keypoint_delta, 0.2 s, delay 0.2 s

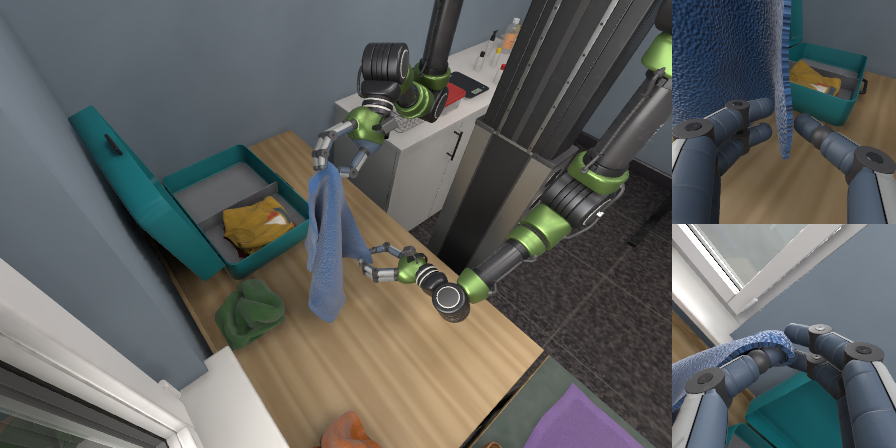R -6 417 477, -66 23 -71, -54 -81 25, 0, tips 0 -5 141, 12 9 145, -12 6 144. L 104 746 509, -91 20 36, 37 0 93, 17, tips 0 17 144, 12 -17 146, -12 -17 146. Base. Camera 942, 3 77 64, 100 -3 0

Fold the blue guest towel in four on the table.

R500500500t500522486i500480489m500482491 L500500500496500488505500512t500489497i500509498m500508498 B500500500
